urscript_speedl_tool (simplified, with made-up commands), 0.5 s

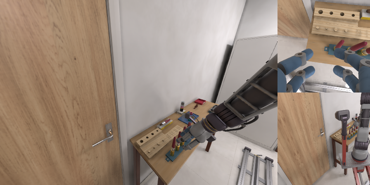R 232 397 366, -37 86 34, 69 1 73, 36, tips 19 -26 146, 18 26 147, -18 26 146, -18 -26 147. Base. Camera 617, 0 34 94, 100 0 0

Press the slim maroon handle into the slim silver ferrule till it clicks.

halt
